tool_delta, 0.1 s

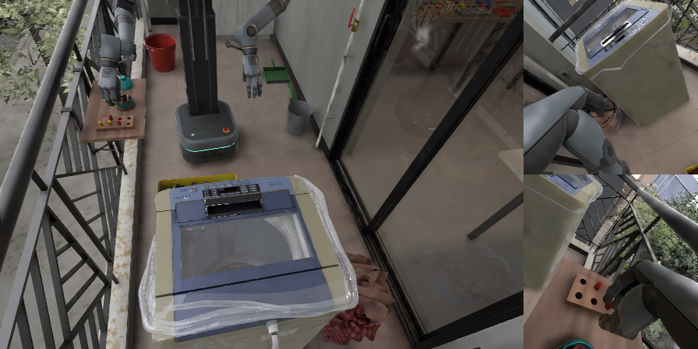R -546 869 1071, 0 100 -7, -5 -7 -100, 16, tips 17 30 124, 25 63 125, 6 63 125, -13 40 67. L 11 824 1176, 0 100 0, -29 0 96, 96, tips 17 13 122, 29 -106 123, 6 -107 125, -18 -107 121. Base. Camera 1770, 7 77 63, 100 -9 0

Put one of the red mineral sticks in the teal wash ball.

R516547505500500500499t500500500i500499500m500500500r500501500 L500500500 B500500500
